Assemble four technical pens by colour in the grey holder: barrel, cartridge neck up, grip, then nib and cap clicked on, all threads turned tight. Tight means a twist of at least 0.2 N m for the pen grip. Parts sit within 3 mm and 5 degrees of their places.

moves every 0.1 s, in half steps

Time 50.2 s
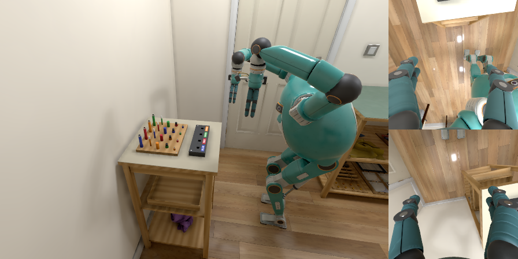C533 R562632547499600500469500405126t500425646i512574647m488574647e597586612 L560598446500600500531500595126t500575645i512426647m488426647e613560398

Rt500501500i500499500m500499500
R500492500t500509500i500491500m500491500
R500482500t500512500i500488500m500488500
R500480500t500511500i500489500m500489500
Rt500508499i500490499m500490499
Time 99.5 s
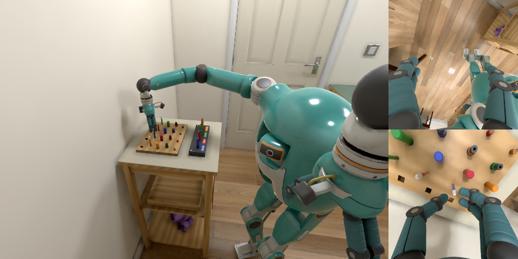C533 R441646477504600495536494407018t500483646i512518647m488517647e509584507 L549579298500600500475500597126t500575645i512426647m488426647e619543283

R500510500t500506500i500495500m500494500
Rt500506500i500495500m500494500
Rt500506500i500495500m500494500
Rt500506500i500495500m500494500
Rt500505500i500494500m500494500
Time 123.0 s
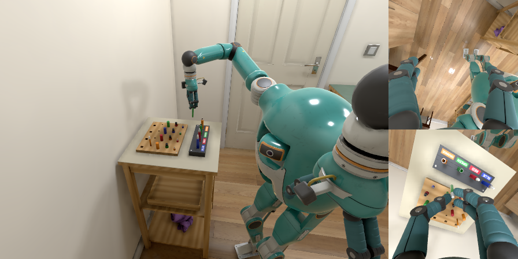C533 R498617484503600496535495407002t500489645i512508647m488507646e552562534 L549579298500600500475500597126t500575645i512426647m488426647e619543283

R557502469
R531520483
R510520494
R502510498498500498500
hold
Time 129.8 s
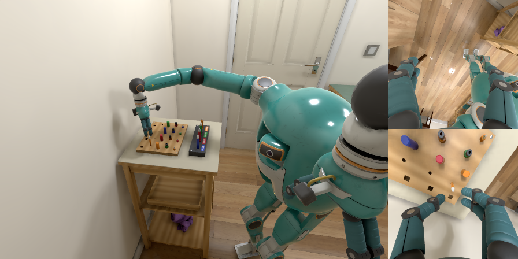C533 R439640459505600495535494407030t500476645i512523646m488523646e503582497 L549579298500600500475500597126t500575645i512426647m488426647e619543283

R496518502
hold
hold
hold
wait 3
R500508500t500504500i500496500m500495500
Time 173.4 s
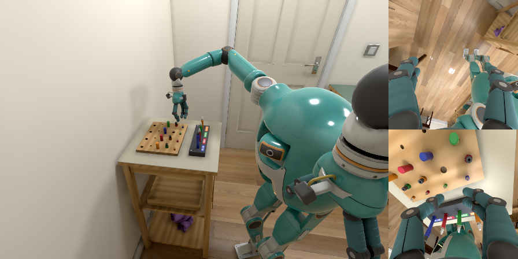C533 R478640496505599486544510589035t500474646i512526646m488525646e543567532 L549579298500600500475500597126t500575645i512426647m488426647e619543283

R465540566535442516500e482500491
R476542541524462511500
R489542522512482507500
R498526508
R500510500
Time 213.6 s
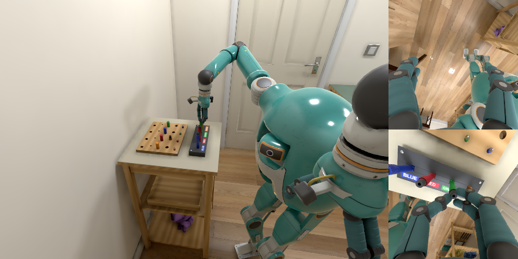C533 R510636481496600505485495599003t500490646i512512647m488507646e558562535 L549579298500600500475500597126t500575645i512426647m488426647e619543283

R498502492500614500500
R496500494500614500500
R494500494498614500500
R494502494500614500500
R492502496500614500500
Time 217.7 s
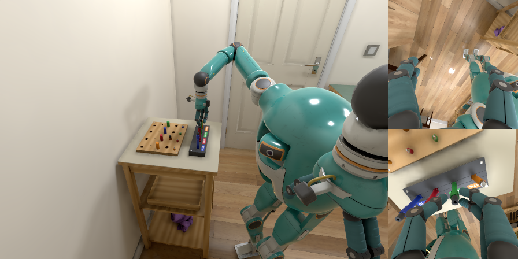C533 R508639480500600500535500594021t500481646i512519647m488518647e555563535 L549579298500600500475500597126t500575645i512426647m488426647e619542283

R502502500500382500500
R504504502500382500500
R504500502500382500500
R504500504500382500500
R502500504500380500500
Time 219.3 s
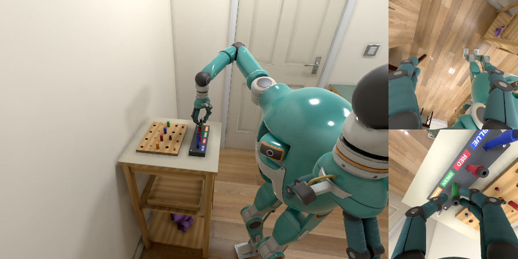C533 R508639482499600500416499446021t500481646i512519647m488518647e557563536 L549579298500600500475500597126t500575645i512426647m488426647e619543283

R500500500500506500500t500506500i500495500
R500500500500512500500t500506500i500495500m500494500
R500500500500518500500t500506500i500495500m500494500
R502500500500530500500t500506500i500495500m500494500
R502502498500548500500t500501500i500499500m500494500
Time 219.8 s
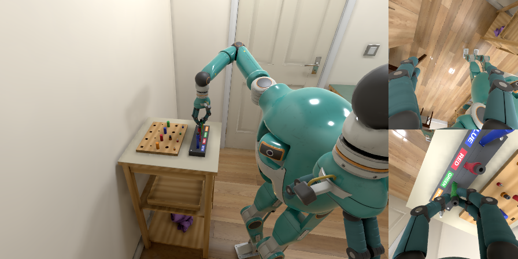C533 R508639482499600500409499459008t500488647i512514647m488512647e558562536 L549579298500600500475500597126t500575645i512426647m488426647e619543283

R502502498500574500500t500504498i500497499m500497499
R500502496500598500500t500507496i500495497m500495497
R500502496500610500500t500510496i500494498m500495497
R500500496500614500500t500509496
R500500496500612500500i500493497m500494497
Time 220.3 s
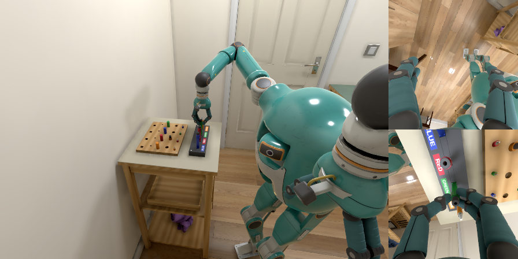C533 R509640481499600501410499543006t500489646i512514647m488511647e556562535 L549579298500600500475500597126t500575645i512426647m488426647e619543283

R498500496498612500500i500492497
R496500498498612500500
R496500498500610500500
R496500498500612500500e494508502
R496500498500612500500
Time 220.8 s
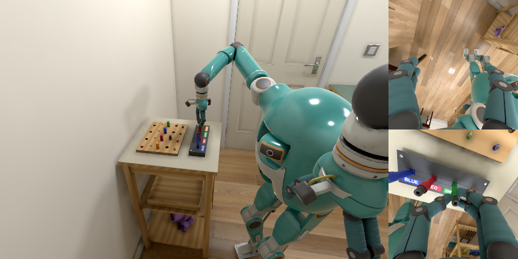C533 R508640480500600500490500600006t500489646i512513647m488511646e555563535 L549579298500600500475500597126t500575645i512426647m488426647e619542283

R496500500500612500500
R498502502500612498500
R496500502500614500500
R496500502500612500500
R496500502500612500500
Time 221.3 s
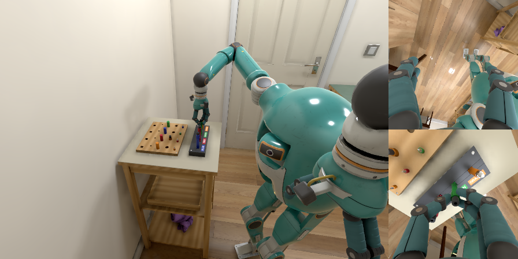C533 R507640480500600499581500559006t500489646i512513647m488511646e554563535 L549579298500600500475500597126t500575645i512426647m488426647e619542283

R498500504500612500500
R498500504500612500500
R500502504500610500500
R500502504500610500500
R500500504500612500500e504504502
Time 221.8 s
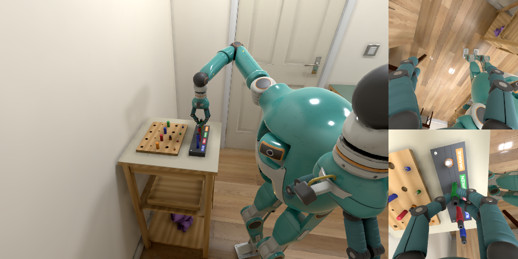C533 R506640481499600499592500461006t500489645i512513647m488511646e555562535 L549579298500600500475500597126t500575645i512426647m488426647e619542283

R502500504500612500500
R502502502500612500500
R504502502500612500500
R504500502500612500500
R504500502500612500500
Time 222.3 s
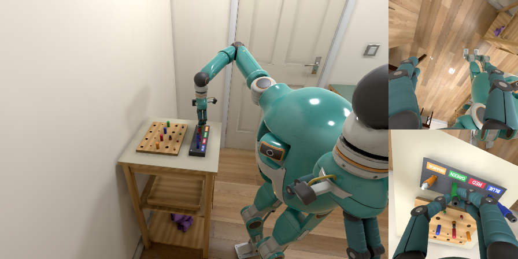C533 R507640482499600499513500401006t500489645i512513647m488511646e557562535 L549579298500600500475500597126t500575645i512426647m488426647e619542283

R504500500500604500500
R502500500500566500500
hold
R500500500500504500500
hold
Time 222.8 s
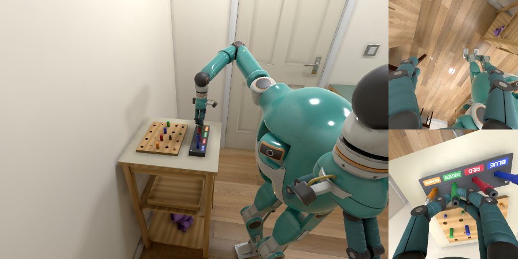C533 R508640482499600500464499407006t500489645i512513647m488511646e557561535 L549579298500600500475500597126t500575645i512426647m488426647e619542283

hold
R500500500500494500500t500506498i500494498m500496499
R500500502500482500500t500502499i500498499m500499499
R498500502500444500500t500499500i500501500m500501500
R496500500500404500500t500498500i500502500m500502500
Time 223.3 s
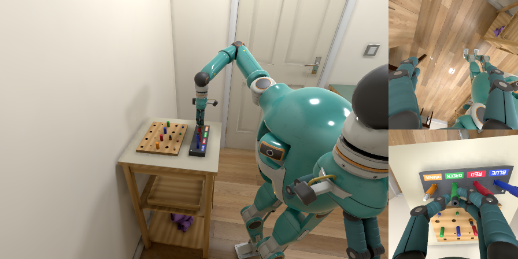C533 R507640482499600500492499400008t500488646i512515647m488511646e557561535 L549579298500600500475500597126t500575645i512426647m488426647e619542283

R494500498500386500500t500497500i500503500m500503500e496508502
R494500498500382500500t500497500i500503500m500504500
R496500496500380500500
R498500496500380500500t500497500i500499500
R500500496500380500500
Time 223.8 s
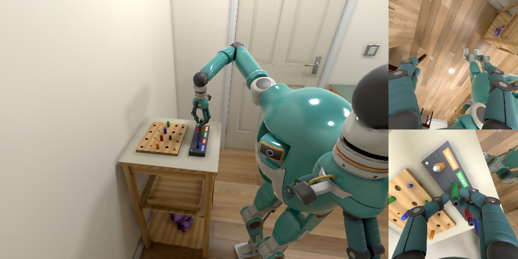C533 R506640481499600499585500447016t500484646i512517647m488515646e556562535 L549579298500600500475500597126t500575645i512426647m488426647e619543283

R500500496500382502500
R500500496500382500500
R502500496500382500500
R502500496500382500500
R504500496500380500500
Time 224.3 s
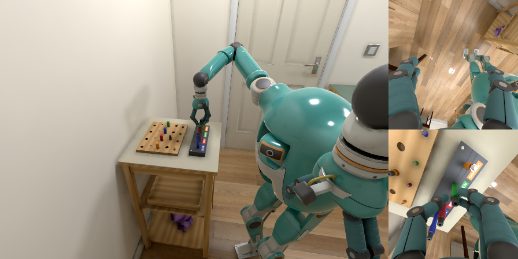C533 R507640480500600499586501551016t500483646i512516647m488515646e555562535 L549579298500600500475500597126t500575645i512426647m488426647e619543283

R504500498500380500500
R504500498500380500500
R504500500500382500500e502506504
R504500500500382500500
R502500500500382502500
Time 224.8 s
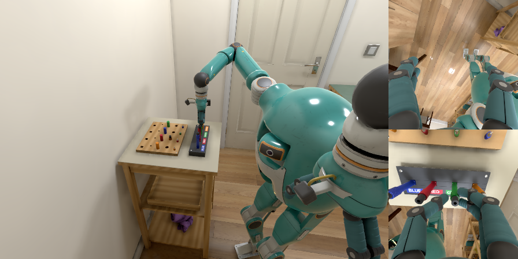C533 R508640480500600500493500600016t500483646i512516647m488515646e555563535 L549579298500600500475500597126t500575645i512426647m488426647e619542283

R504502502500380500500
R504500502500382500500
R504498504500382500500
R502498504500382500500
R502500504500382500500
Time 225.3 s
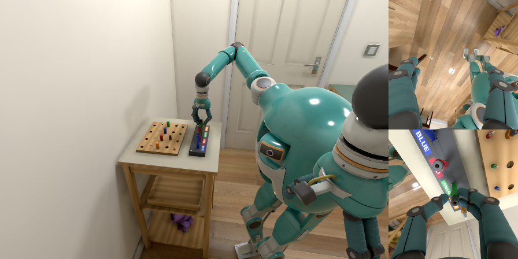C533 R509640481499600500409499541016t500483646i512516647m488515646e556562535 L549579298500600500475500597126t500575645i512426647m488426647e619542283

R500500504500382500500
R498498504500380500500e506504504
R498498504500382500500
R498498504500388500500
R500500502500430500500
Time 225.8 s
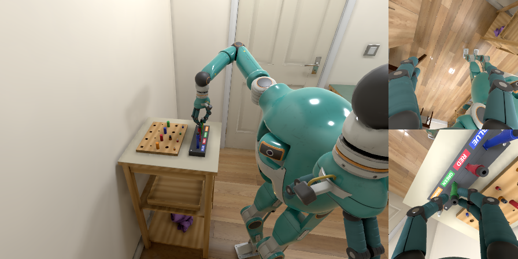C533 R508639482499600500419499442016t500483646i512516647m488515646e557563536 L549579298500600500475500597126t500575645i512426647m488426647e619542283

R500500500500474500500
hold
hold
Rt500502500i500499500
R500500500500502500500t500506500i500495500m500496500
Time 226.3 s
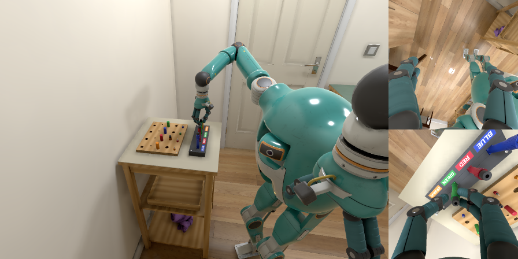C533 R508639482499600500422499438015t500483646i512516647m488515646e557562536 L549579298500600500475500597126t500575645i512426647m488426647e619542283

R500500500500506500500
R500500500500512500500t500506500i500495500m500496501
R500500500500518500500t500501499i500499499m500498500
R500502498500530500500t500504498i500497499m500498499
R502502498500548500500t500507496i500495497m500495497
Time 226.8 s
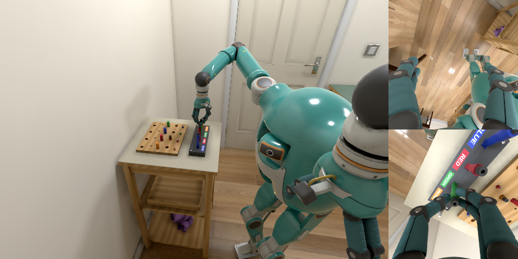C533 R508640482499600500411499454008t500487646i512512647m488513647e557562536 L549579298500600500475500597126t500575645i512426647m488426647e619542283

R502500498500576500500t500510496i500493498m500493497
R502500498500600500500
R500500496500612500500i500494498
R500500496500614500500
R500500496500614500500
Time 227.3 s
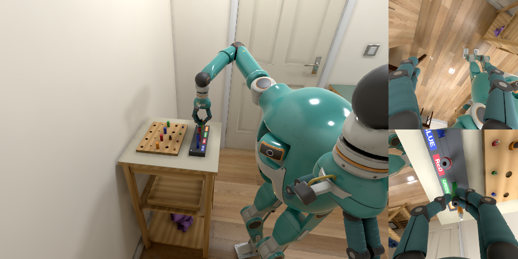C533 R509640481499600500411499545006t500489645i512511646m488512646e556562535 L549579298500600500475500597126t500575645i512426647m488426647e619542283

R498500496500614500500
R498502498500614500500e494508502
R496500498500614500500
R496500498500614500500
R498502498500614500500
